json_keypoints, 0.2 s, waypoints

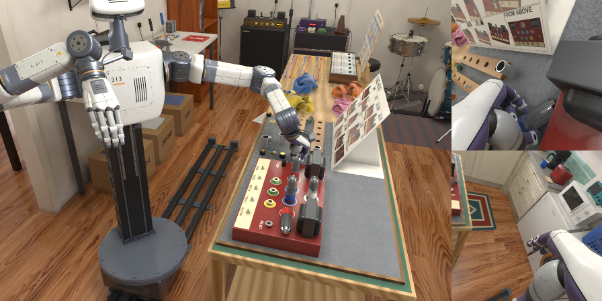R 524 -166 337, 0 0 -100, 100 0 0, 96, tips 15 -12 123, 21 106 124, 4 106 125, -13 107 122, -28 104 102. L 525 493 33, -2 -15 -99, 17 -98 14, 14, tips 15 -26 124, 15 -66 125, 7 -44 66, -10 -40 59, -21 -40 53. Base. Camera 1399 -341 788, -74 44 -51, 50 86 2
{"right": {"points": [523.8, -166.3, 457.0, 465.8, -166.3, 337.0, 581.8, -166.3, 336.9], "thumb": [14.9, -12.0, 123.1], "index": [21.1, 105.6, 124.2], "middle": [4.0, 106.3, 125.3], "ring": [-12.5, 106.7, 121.6], "little": [-28.1, 104.4, 102.2]}, "left": {"points": [526.8, 510.5, 151.8, 527.5, 476.3, 35.5, 521.8, 509.5, 30.7], "thumb": [15.5, -26.0, 124.0], "index": [14.9, -66.2, 125.1], "middle": [6.7, -43.9, 66.3], "ring": [-9.6, -39.9, 58.9], "little": [-21.2, -40.0, 53.2]}, "base": [0.0, 0.0, 0.000]}

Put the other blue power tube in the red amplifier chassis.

{"left": {"points": [526.8, 510.5, 163.8, 526.4, 483.1, 46.5, 523.0, 502.6, 43.7], "thumb": [16.3, -37.4, 121.3], "index": [17.1, -55.9, 122.8], "middle": [6.7, -43.9, 64.0], "ring": [-9.7, -41.0, 56.7], "little": [-21.2, -40.9, 51.8]}, "base": [-0.1, 0.1, 0.000]}
